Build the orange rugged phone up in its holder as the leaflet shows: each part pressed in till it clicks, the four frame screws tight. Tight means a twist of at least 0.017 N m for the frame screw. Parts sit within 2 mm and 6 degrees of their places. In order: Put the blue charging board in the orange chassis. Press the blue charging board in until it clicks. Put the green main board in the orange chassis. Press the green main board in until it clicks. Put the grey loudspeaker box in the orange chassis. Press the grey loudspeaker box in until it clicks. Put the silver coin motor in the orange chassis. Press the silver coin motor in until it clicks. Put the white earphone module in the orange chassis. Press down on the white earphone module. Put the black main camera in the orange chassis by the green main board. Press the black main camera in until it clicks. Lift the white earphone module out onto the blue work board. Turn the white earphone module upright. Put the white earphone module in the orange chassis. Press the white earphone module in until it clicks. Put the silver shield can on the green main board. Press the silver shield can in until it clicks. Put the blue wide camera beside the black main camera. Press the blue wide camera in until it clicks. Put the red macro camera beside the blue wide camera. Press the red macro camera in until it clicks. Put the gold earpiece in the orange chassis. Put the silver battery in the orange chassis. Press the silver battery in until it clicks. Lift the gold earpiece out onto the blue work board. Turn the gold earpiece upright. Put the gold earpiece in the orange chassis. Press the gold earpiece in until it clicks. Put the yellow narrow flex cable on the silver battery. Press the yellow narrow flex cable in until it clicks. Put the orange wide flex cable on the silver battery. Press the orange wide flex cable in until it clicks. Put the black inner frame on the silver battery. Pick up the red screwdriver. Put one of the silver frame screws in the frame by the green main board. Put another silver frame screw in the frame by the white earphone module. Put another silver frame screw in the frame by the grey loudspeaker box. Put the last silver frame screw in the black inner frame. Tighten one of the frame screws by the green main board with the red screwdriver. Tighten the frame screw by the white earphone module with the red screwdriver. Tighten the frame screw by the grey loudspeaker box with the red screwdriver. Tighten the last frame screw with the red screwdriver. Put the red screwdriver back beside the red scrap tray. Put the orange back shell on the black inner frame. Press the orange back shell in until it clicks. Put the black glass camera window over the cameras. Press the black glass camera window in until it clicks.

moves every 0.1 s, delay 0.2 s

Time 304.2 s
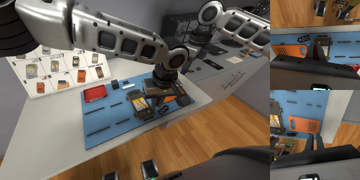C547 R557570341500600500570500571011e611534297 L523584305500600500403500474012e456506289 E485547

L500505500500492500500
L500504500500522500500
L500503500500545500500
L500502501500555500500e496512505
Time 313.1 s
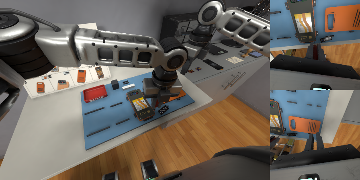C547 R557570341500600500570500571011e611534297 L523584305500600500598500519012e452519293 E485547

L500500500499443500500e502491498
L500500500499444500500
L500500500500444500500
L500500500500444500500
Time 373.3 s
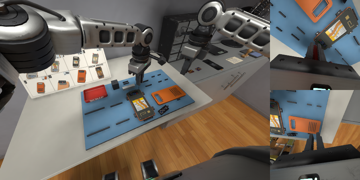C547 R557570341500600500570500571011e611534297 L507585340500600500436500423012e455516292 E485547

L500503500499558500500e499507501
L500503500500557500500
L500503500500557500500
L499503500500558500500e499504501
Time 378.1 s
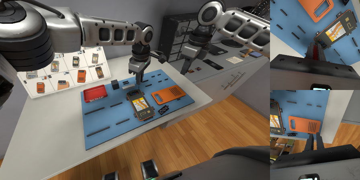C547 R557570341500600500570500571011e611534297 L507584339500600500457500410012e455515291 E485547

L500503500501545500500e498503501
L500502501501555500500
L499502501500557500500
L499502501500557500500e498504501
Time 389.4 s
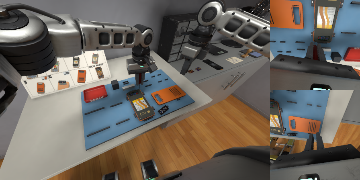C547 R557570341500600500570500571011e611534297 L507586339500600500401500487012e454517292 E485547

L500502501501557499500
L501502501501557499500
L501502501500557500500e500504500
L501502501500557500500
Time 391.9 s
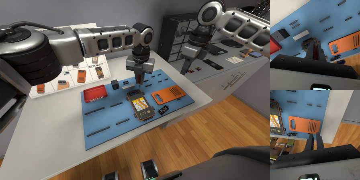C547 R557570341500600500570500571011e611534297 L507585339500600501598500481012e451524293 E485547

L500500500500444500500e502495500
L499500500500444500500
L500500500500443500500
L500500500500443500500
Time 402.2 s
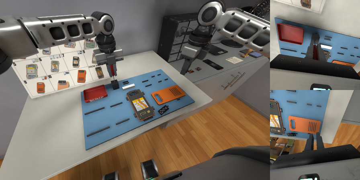C547 R557570341500600500570500571011e611534297 L474578347500600500591500541012e429520291 E485547

L500501501
L499501501
hold
L499502499
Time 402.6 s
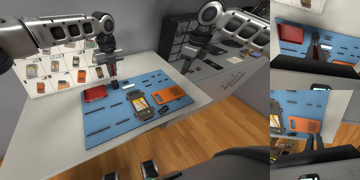C547 R557570341500600500570500571011e611534297 L474578347500600499591500541012e430520291 E485547

hold
L500502499
L501502500
L501502501
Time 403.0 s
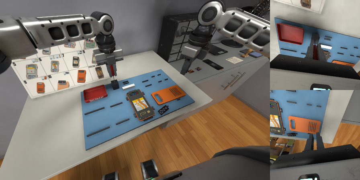C547 R557570341500600500570500571011e611534297 L474579347500600500591500541012e429520290 E485547

L500502501500500500500
L499502501
L499503500
hold
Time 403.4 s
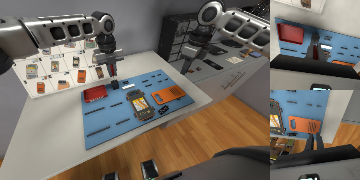C547 R557570341500600500570500571011e611534297 L474579347500600500591500541012e429520291 E485547

L500503499
hold
L500505500
L500506500
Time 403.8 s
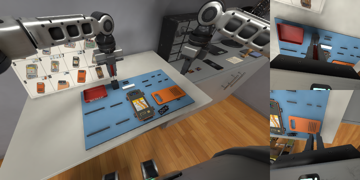C547 R557570341500600500570500571011e611534297 L474579346500600501591500541012e429520290 E485547

L500507501
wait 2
L500502500
L500498500
L499497501
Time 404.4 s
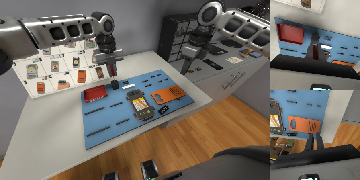C547 R557570341500600500570500571011e611534297 L474579347500600500591500541012e429520291 E485547

L499497502
L499500501
L500502500
L500505500
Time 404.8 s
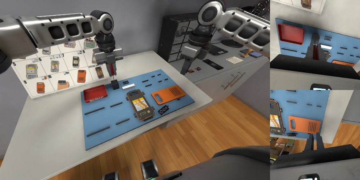C547 R557570341500600500570500571011e611534297 L474578347500600500591500541012e429520290 E485547

L500507500e500501500
L500505500e501498500
L500504500e501501501
Le500501500
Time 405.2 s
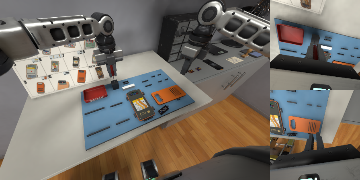C547 R557570341500600500570500571011e611534297 L474579347500600500591500541012e429520291 E485547

hold
hold
L500501500
L500498500
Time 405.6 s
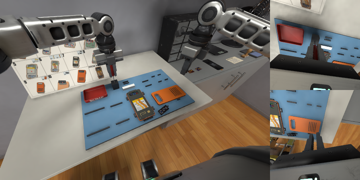C547 R557570341500600500570500571011e611534297 L474579347500600500591500541012e429520291 E485547

L500497499
L499498498
hold
L499502500
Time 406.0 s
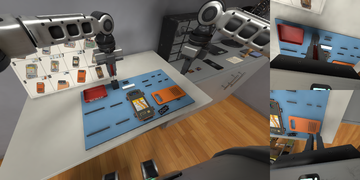C547 R557570341500600500570500571011e611534297 L474578347500600500591500541012e429519290 E485547

L500504500
L500506500
hold
L499504499
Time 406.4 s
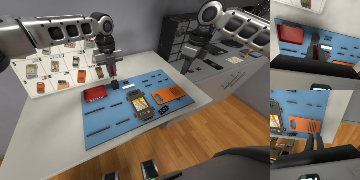C547 R557570341500600500570500571011e611534297 L474579347500600500591499541012e429519290 E485547

hold
hold
L499501500
L499498499
L500497499
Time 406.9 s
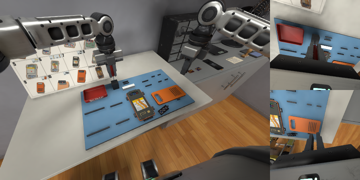C547 R557570341500600500570500571011e611534297 L474579347500600501591499541012e428520290 E485547

L500497498
L500499498
L501502499
L501504500
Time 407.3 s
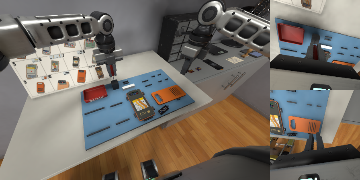C547 R557570341500600500570500571011e611534297 L474578346500600501591500541012e428519290 E485547

L501506500
hold
L501507500
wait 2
L501502500
L501498500
L502497500
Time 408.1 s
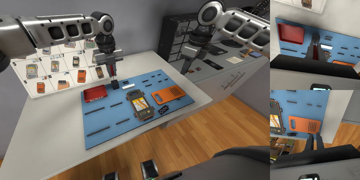C547 R557570341500600500570500571011e611534297 L474578346500600500591500541012e429519291 E485547

hold
L501500500
L501502500
L501505500
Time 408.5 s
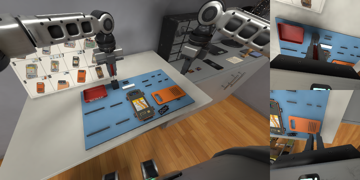C547 R557570341500600500570500571011e611534297 L475578346500600500591500541012e429519290 E485547

L500507500
L500507500
hold
hold
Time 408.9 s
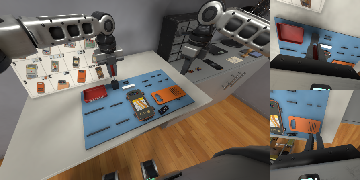C547 R557570341500600500570500571011e611534297 L475578346500600500591500541012e429520291 E485547

L500502500
L500498500
L500497501
L500498502
hold
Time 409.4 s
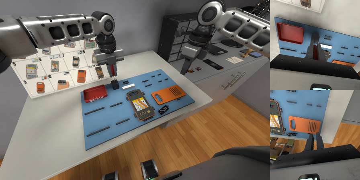C548 R557570341500600500570500571011e611534297 L475578346500600500591500541012e429520290 E485547

L500502501
L500505500
L500507500
L500507500
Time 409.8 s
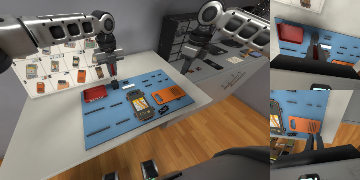C547 R557570341500600500570500571011e611534297 L475578347500600500591500541012e430520290 E485547

hold
hold
L500502500
L500498500
L499497501
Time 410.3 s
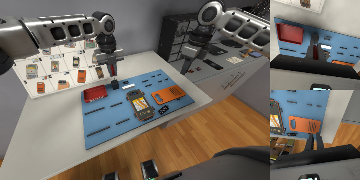C547 R557570341500600500570500571011e611534297 L475578347500600500591500541012e430520291 E485547

hold
L499500501
L499502501
L500505500
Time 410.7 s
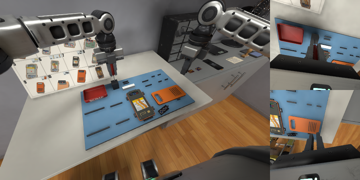C547 R557570341500600500570500571011e611534297 L475578347500600500591500541012e430520291 E485547

L500507500
L500505500e500500500
Le500499500
hold
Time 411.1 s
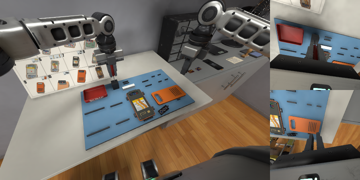C547 R557570341500600500570500571011e611534297 L475579347500600500591500541012e430521291 E485547

hold
L501501500
L500498500
L499497501
L497498502
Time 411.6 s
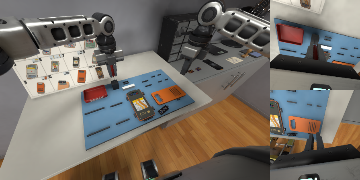C547 R557570341500600500570500571011e611534297 L475579347500600500591500541012e430520291 E485547

hold
L498502501
L500504500
L500506500
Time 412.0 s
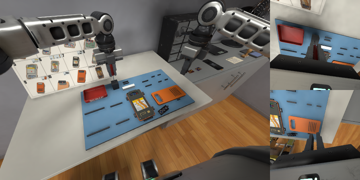C547 R557570341500600500570500571011e611534297 L474579347500600500591500541012e429520291 E485547

L500507500
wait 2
L499502500
L499498500
L499497499
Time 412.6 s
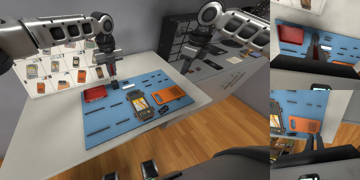C547 R557570341500600500570500571011e611534297 L474579348500600500591500541012e429520291 E485547

L499498498
hold
L500502500
L500505500
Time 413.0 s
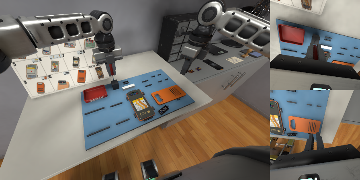C547 R557570341500600500570500571011e611534297 L473578347500600500591500541012e429520290 E485547

L500507500
L500507500
hold
hold
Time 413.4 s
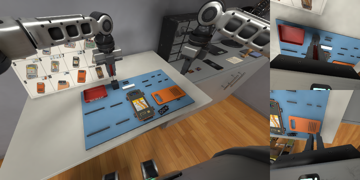C547 R557570341500600500570500571011e611534297 L473579347500600500591500541012e428520291 E485547

L500502500
L500498500
L500497499
L500498498
L500500498
